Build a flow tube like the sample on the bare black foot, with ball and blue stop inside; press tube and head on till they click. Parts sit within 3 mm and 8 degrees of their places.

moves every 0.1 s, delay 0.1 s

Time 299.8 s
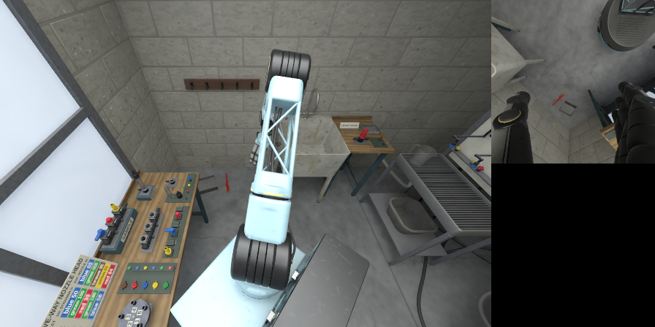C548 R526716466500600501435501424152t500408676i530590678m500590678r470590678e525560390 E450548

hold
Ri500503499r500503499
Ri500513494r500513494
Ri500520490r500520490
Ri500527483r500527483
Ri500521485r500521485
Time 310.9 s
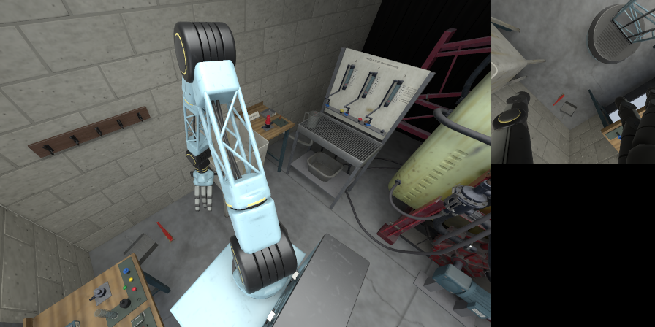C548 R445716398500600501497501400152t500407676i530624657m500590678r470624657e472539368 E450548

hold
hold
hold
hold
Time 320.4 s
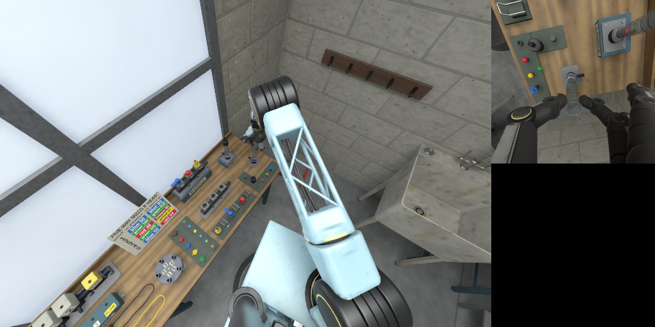C560 R511746429497600504438495579020t500477674i530603673m500521677r470603673e514591350 E527559

hold
R500503499501500501500
R501506498e501502501
R502508498501500501500e500504501
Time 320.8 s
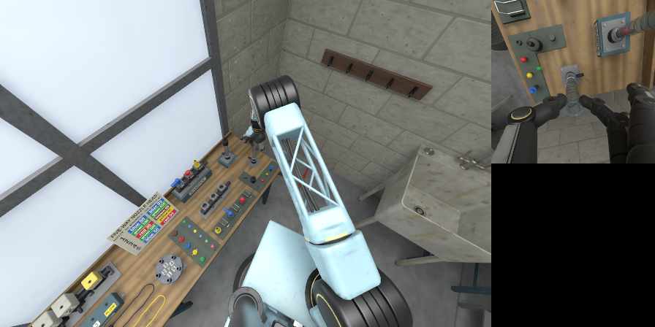C560 R511747429496600505438494579020t500477674i530603673m500521677r470603673e515591350 E527559

R500508500
R500510500
R500511500
R501511499
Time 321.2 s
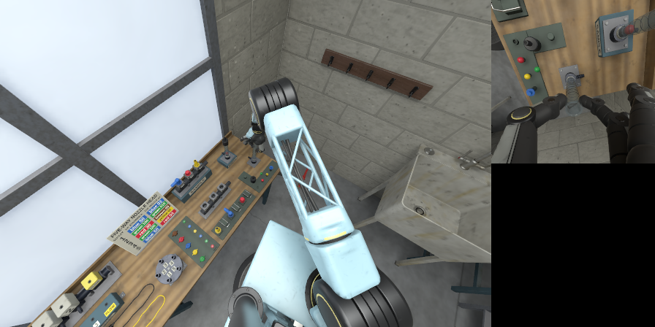C560 R511751429496600505439493579020t500477674i530603673m500521677r470602673e515594351 E527559

R500511500
R500512500
R500515499
R500519499
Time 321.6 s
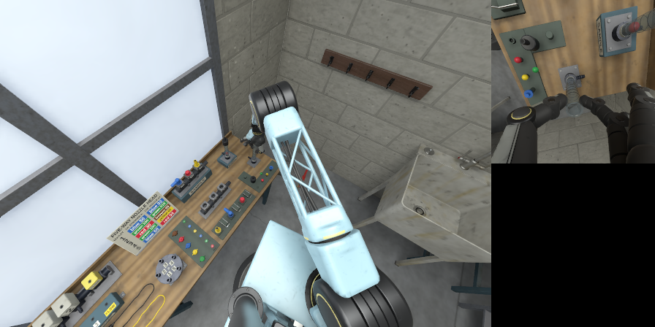C559 R511754430496600506439493579020t500478674i530602673m500521677r470602673e515597353 E527559

R500521498
R500520499
hold
hold
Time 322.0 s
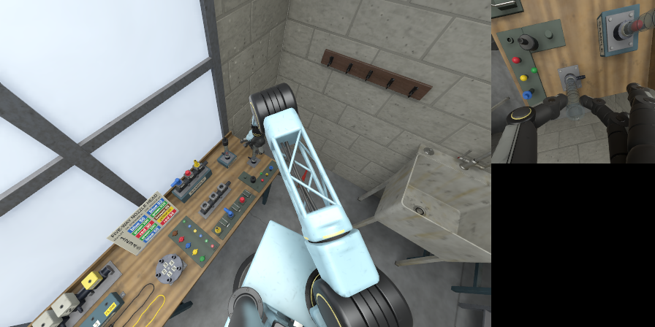C559 R511756430496600506439493579020t500478673i530602673m500521677r470602673e515598353 E527559

hold
R500510499
R500505499
R500502499
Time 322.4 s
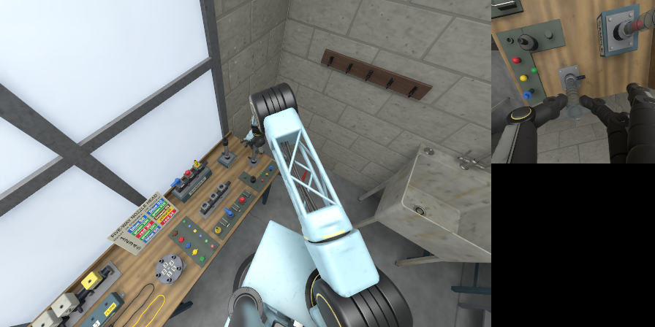C559 R511755430496600506439493579020t500478674i530602673m500521677r470602673e515597353 E527559

R500500499
R500499500
R500498500
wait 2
R500499500500500500500t500526488i500499500m500459478r500499500
